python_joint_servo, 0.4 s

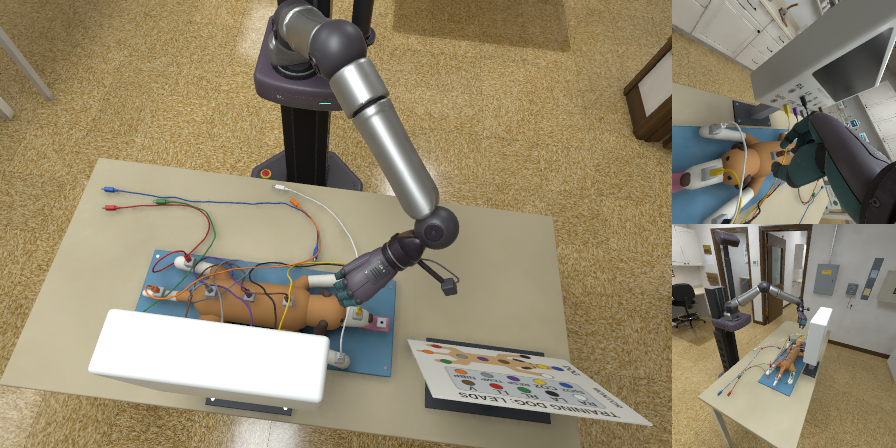R joints -24 58 18 56 114 -82 -91, 664 203 244, -7 -33 -94, 76 -63 17, 12, tips 15 28 124, 15 66 125, 6 44 74, -10 40 66, -21 39 59. Torso joints 755. Base. Camera 920 159 1079, -44 0 -90, -12 99 5
arm.servo_j([-0.418, 1.012, 0.319, 0.977, 1.990, -1.425, -1.585])
arm.gripper.move(0.012)
arm.move_thumb(0.015, 0.028, 0.124)
arm.move_index(0.015, 0.066, 0.125)
arm.move_middle(0.006, 0.044, 0.074)
arm.move_ring(-0.010, 0.040, 0.066)
arm.move_little(-0.021, 0.039, 0.059)
torso.move(0.755)
base.move(0.000, 0.000, 0.000)

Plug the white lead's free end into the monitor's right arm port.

arm.servo_j([-0.347, 0.854, 0.322, 1.240, 2.204, -1.514, -0.995])
arm.move_thumb(0.014, 0.028, 0.124)
arm.move_ring(-0.010, 0.040, 0.065)
arm.move_little(-0.021, 0.039, 0.060)
